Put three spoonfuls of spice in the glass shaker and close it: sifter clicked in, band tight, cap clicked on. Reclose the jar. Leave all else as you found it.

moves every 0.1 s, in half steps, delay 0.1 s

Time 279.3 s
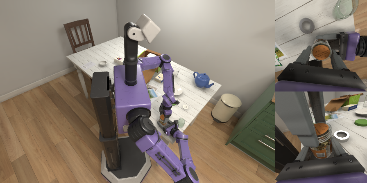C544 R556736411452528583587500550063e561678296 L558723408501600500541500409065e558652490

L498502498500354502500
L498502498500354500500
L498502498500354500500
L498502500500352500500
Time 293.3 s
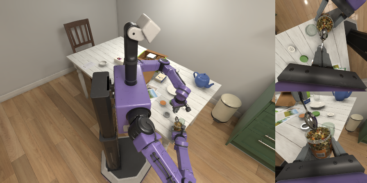C544 R583732394518548586598490485063e551662279 L577707411501600507403503474006e557659488

L510540476491502494500
L507544477477502491500
L506544481466502488500
L503538488456500486500
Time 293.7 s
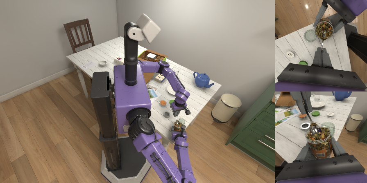C544 R583732394518548586598490485063e551662279 L579714407505600498403504475006e555665489

L500532498450500485500
L497522505448500484500e407576575
L495516511448500484500
L495510513448500484500
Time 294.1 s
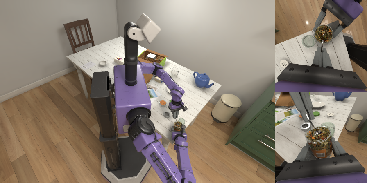C544 R583732394518548586598490485063e551662278 L579718407513595472404505474006e542677500

L496506518448500484500
L496498518454500488500
L496490518459500489500
L495484515469500491500
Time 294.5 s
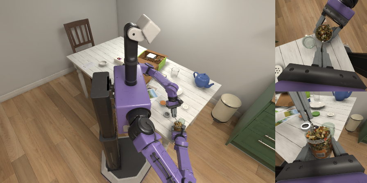C544 R583732394518548586598490485063e551662278 L578718409518585451404505473006e530682508

L497484514477500493500
hold
hold
hold
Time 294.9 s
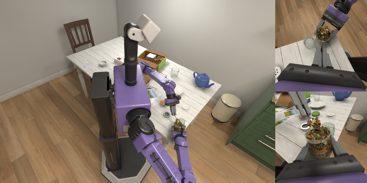C544 R583732394518548586598490485063e551662278 L578716411521578441404505472006e520682514

L500498500
hold
hold
hold
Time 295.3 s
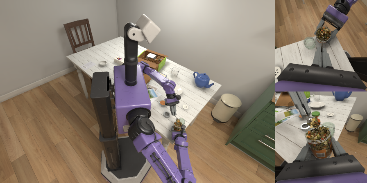C544 R583732394518548586598490485063e551662278 L578716411521578441404505472006e520682514

hold
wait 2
L503500505
L510502512498500500500
L521506525
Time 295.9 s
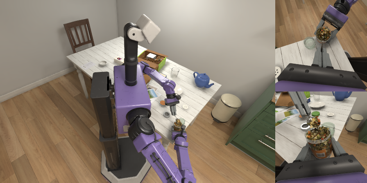C544 R583732394518548586598490485063e551662278 L578716411521578441404505472006e520682514

L531508536
L539512544498500500500e486494509
L543514547
L537522543
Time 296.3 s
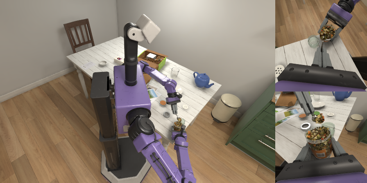C544 R583732394518548586598490485063e551662278 L582717416521577440404505472006e518680515

L531530536502500500500
L522534528508498502500
L518532522516498504500
L511516515529498509500
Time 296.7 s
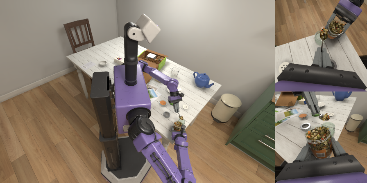C544 R583732394518548586598490485063e551662278 L587721422521577440404505472006e518680516

L506498508541500511500
L503482503550500513500
L502476498556500515500
L501474494558500517500
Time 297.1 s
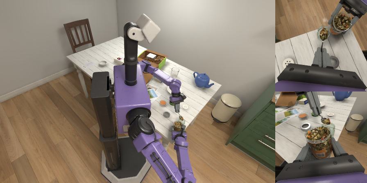C544 R583732394518548586598490485063e551662279 L588722423517589458404505473006e530676512

L502472490560500518500e611450433
L503472486562500518500
L504472482562500518500
L505474479563496520500
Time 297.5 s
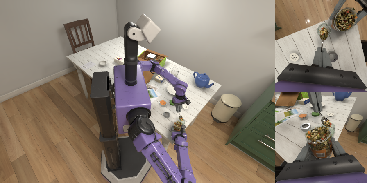C544 R583732394518548586598490485063e551662278 L589718422508599488403504475006e547668500

L506478475562492524500
L507480469564484533500
L508482465562474543500
L508484465550458550500
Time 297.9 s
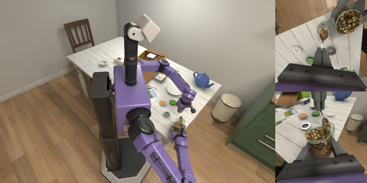C544 R583732394518548586598490485063e551662278 L589716419496598517404501472006e558659486

L507488471533440553500
L503492478512420554500
L501496488498406555500
L499500494490396555500
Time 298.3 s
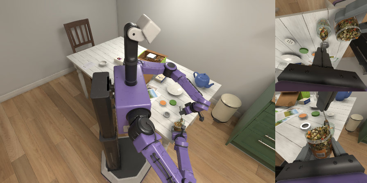C544 R583732394518548586598490485063e551662278 L590714413458585530421482441006e565654463

L499500494487394557500
L499502494487392557500
L499500494487392557500e471590545
L499500496488396555500
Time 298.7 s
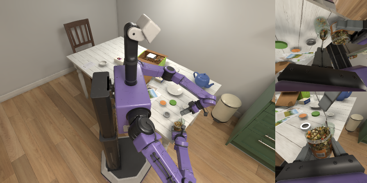C544 R583732394518548586598490485063e551662278 L590714412427568491473461412006e562664466

L500500498489402551500
L502500500490418543500
L502500500492434535500
L502500498494450527500
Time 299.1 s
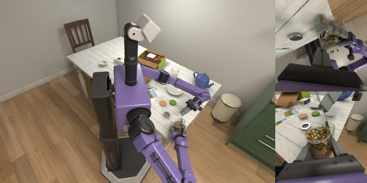C544 R583732394518548586598490485063e551662278 L590714411427547450529456415006e554679475

L500500498496462520500
L500500498497476514500
hold
hold
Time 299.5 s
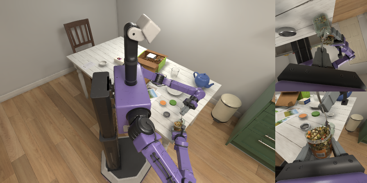C544 R583732394518548586598490485063e551662278 L591714411434538435550458424006e549685478

L500500500500498500500
hold
hold
hold
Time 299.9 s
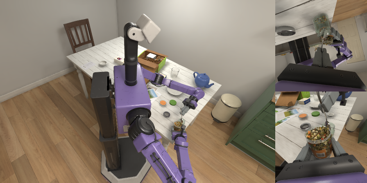C544 R583732394518548586598490485063e551662278 L591714411435538434552458425006e549686478

L498496502501510496500
L498494502501520488500
L497486503501542476500
L498482508502562462500
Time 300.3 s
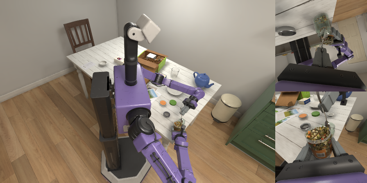C544 R583732394518548586598490485063e551662278 L590713411433540438546457422006e551683478

L497474512503584451500
L500470516503598441500
L500468518504606437500
L500466518502608435500
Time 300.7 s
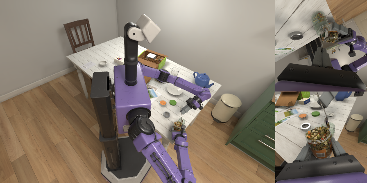C544 R583732394518548586598490485063e551662278 L590710413425559469498452412006e561666472

L490468516501604431500
L481466512500598426500
L473468510497592421500
L470466508493588421500
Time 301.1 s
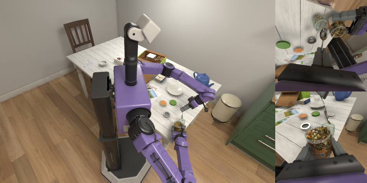C544 R583732394518548586598490485063e551662278 L589705415447584507437466430006e563654476

L463474500490584424500
L457482490489574430500
L450500478489552450500
L451516471489530469500e486532524
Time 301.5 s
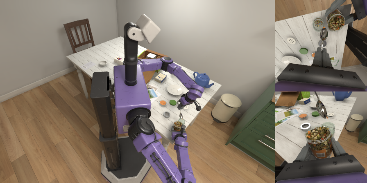C544 R583732394518548586598490485063e551662278 L583701415491598517406497467006e560650486

L464532469e493542503
L480540471493504496500e498540491
L496542472e502532484
L502542474494500499500
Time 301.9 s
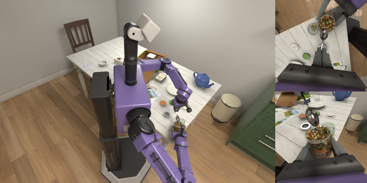C544 R583732394518548586598490485063e551662278 L578706411501599513403504475006e559656485

L506542475492500498500
L505544477485500495500
L505544479473500492500
L504542484461500489500
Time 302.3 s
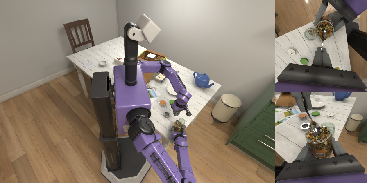C544 R583732394518548586598490485063e551662278 L579712407502600508403504475006e558662485

L501534494454500486500
L499524504448500484500
L497516512446500484500
L494510517446500484500e392568586
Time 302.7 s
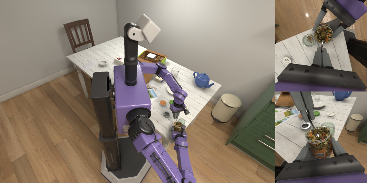C544 R583732394518548586598490485063e551662278 L579717406509598484403505474006e548673496

L494508519446500486500
L494506519448500484500
L496500518452500485500
L496492518458500486500
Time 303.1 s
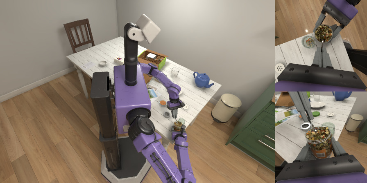C544 R583732394518548586598490485063e551662278 L578719408516589457404505473006e530682508

L496486516467500491500
L497484514475500494500
L498488510
L499492506
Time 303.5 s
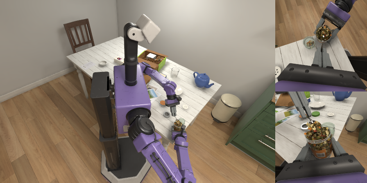C544 R583732394518548586598490485063e551662278 L578717411521579442404505472006e521682513

hold
hold
hold
hold
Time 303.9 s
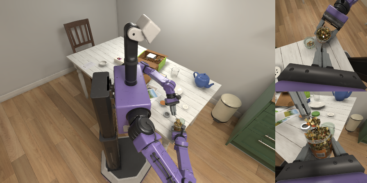C544 R583732394518548586598490485063e551662278 L578716411521578440404505472006e520682514

hold
hold
hold
L500500500500500498500
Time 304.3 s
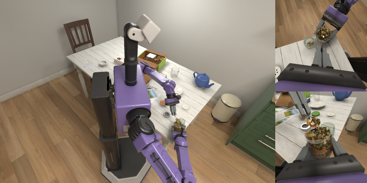C544 R583732394518548586598490485063e551662278 L577716411521578440404505472006e520682514

hold
hold
hold
hold
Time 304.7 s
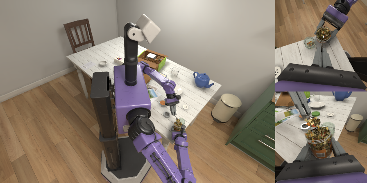C544 R583732394518548586598490485063e551662278 L578716411522578441404505472006e520682514

hold
L503500505
L510502510
L521504523498500500500
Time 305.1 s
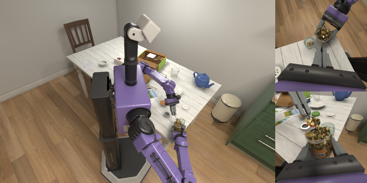C544 R583732394518548586598490485063e551662278 L578716411522578441404505472006e520682514

L531508536
L539512544e486494509
L542516548498500500500
L537522543
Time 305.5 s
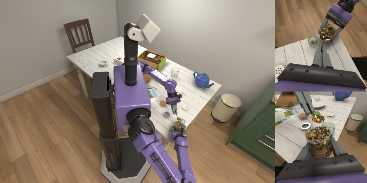C544 R583732394518548586598490485063e551662278 L582717416522577440404505472006e518680515

L531530536502498500500
L522532528508498502500
L518532522516498504500
L511516515529500509500
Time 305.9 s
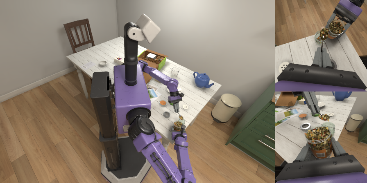C544 R583732394518548586598490485063e551662278 L587722422521578441404505472006e518680516

L506500508541500511500
L504482501550500515500
L503476497556500515500
L501472494558500517500
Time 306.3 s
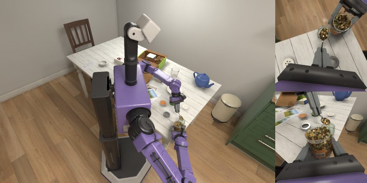C544 R583732394518548586598490485063e551662279 L588722423516589458404505473006e530677511

L502472490560500516500e611448433
L503472488562500518500
L504472482562498518500
L505474479563496520500
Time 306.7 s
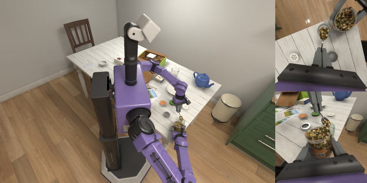C544 R583732394518548586598490485063e551662279 L589718422508599488403505475006e547668500

L506476475562492524500
L507480469564484533500
L508482465562474543500
L508484465550458550500
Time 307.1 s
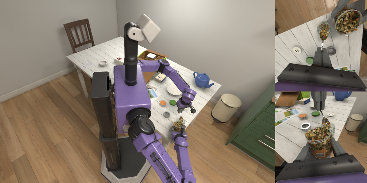C544 R583732394518548586598490485063e551662279 L590715418493597521404500471006e561656480

L507488471533440555500
L503492478512420554500
L501496488498406555500
L499500494490398555500
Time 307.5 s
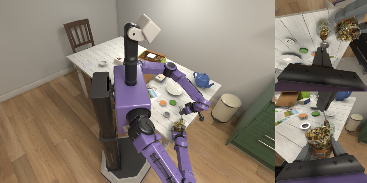C544 R583732394518548586598490485063e551662278 L590714413457585530421482441006e565654463

L499500494487394557500
L499502494487392557500e479580528
L499500494488392555500
L499502496488396555500
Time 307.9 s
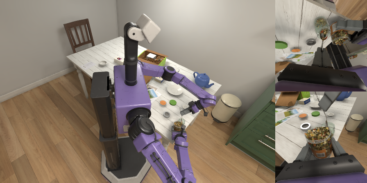C544 R583732394518548586598490485063e551662278 L590713412427568491473461412006e562664466

L500500498489402551500
L502500498490418543500
L502500500492432535500
L502500500494450527500e453558537
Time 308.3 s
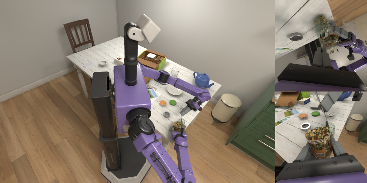C544 R583732394518548586598490485063e551662278 L590714411427547450529456415006e554679475

L500500500495462521500
L500500498497476514500
L500500500
hold
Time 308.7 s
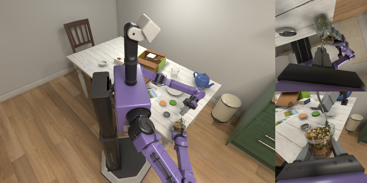C544 R583732394518548586598490485063e551662278 L591714411434538435551458425006e549685479

hold
hold
hold
hold
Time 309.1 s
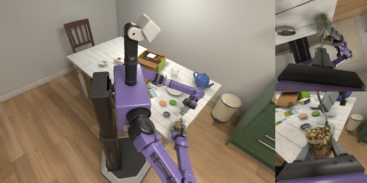C544 R583732394518548586598490485063e551662278 L591714411435537434552459425006e549685479

L500496500501508496500
L498494502501518488500
L497488503501540476500
L496482507502560464500
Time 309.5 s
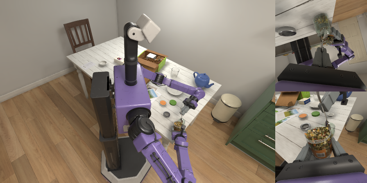C544 R583732394518548586598490485063e551662278 L590713412432541439544456421006e551682478

L498474510502582453500
L501472515502594445500
L500468516503602439500
L500468518504604435500
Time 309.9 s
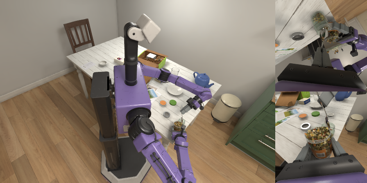C544 R583732394518548586598490485063e551662278 L590709413425561473492452413006e561666472

L492468517503602433500
L483468513500598428500
L475468511496592425500
L470468508495588423500
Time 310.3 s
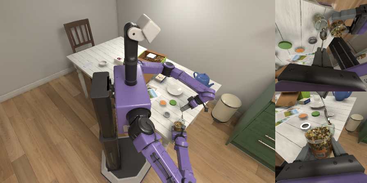C544 R583732394518548586598490485063e551662278 L588705415449586508434467433006e563654475

L467470503492584424500e484472564
L462476496492578428500e480486561
L455492482492558445500
L449508470493536466500
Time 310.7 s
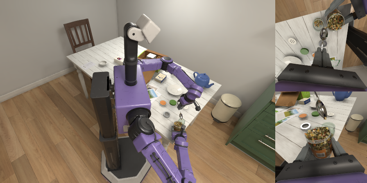C544 R583732394518548586598490485063e551662278 L583701415492598517405498468006e560651485

L458526466
L474534468497506495500
L492540472
L499540475496500499500
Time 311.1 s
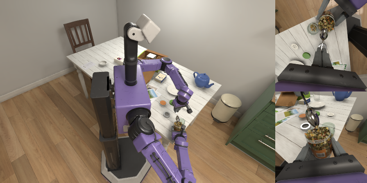C544 R583732394518548586598490485063e551662278 L578705410500599516403504476006e560654483

L503542476496500499500
L505542479494500499500
L505542479487500495500
L505542479477500493500
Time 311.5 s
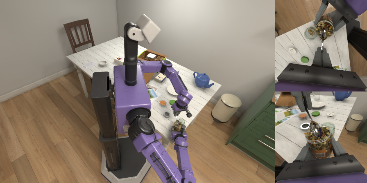C544 R583732394518548586598490485063e551662278 L579712407501599513403504475006e560659481

L503538486465500490500
L501532494456500488500
L499522506450500487500
L497516512448500484500
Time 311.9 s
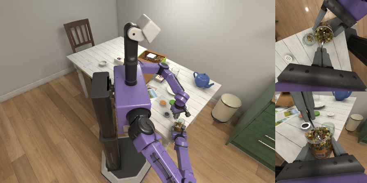C544 R583732394518548586598490485063e551662278 L579717405506600493403504475006e554669490

L496510518448500484500e402570589
L494508517448500484500
L494506517446500484500
L494504517448500484500
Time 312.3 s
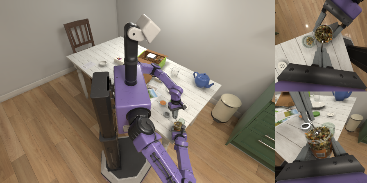C544 R583732394518548586598490485063e551662278 L579718407514593466404505473006e538679503

L494498517452500485500
L496492518459500489500
L496486516469500491500
L497484514477500493500
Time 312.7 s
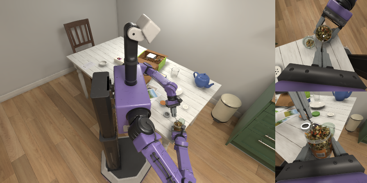C544 R583732394518548586598490485063e551662278 L578718410520581445404505472006e524682512

hold
hold
hold
hold
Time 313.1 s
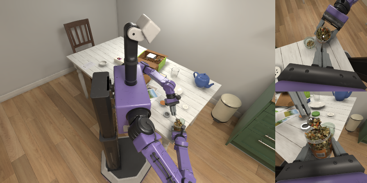C544 R583732394518548586598490485063e551662278 L577716411522577441404505472006e520682514

hold
hold
hold
hold
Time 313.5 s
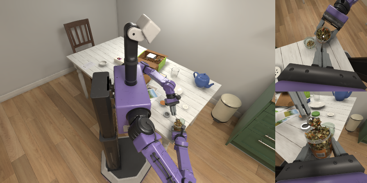C544 R583732394518548586598490485063e551662278 L577716411522577441404505472006e520682514

hold
hold
L505500507
L510502512
L521504525498500500500
